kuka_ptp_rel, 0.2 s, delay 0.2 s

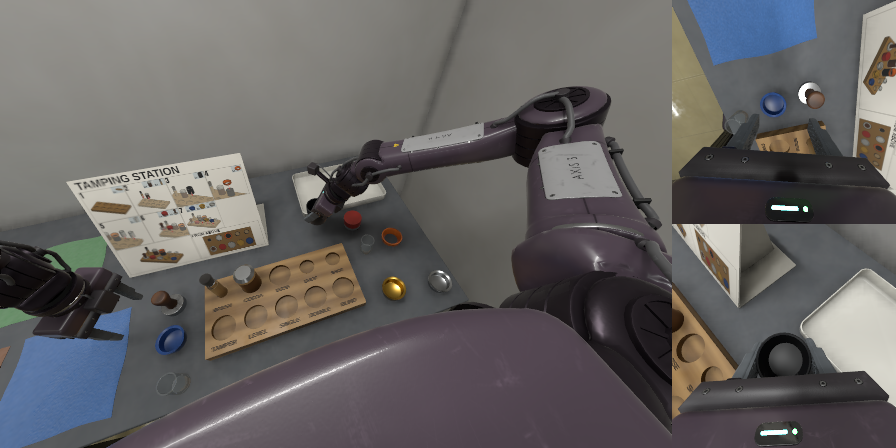R joints 97 47 -122 101 -27 -2 92, 564 -118 108, 37 44 -82, 76 -65 0, 60. L joints 137 70 -147 120 -73 7 -157, 390 345 165, 0 0 -100, 94 -35 0, 70. Torso joints 776. Base. Camera 123 -27 657, 54 -21 -81, -36 -93 0

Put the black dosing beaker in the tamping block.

R: PTP_REL {A1 -0.13, A2 -0.24, A3 0.02, A4 -0.45, A5 0.03, A6 0.25, A7 -0.02}
R: GRIP(55.6)
L: PTP_REL {A1 -0.31, A2 -0.40, A3 0.07, A4 -0.37, A5 0.25, A6 0.20, A7 -0.01}
SET_base({forward -20.1, left -1.2, turn_left -1.11})
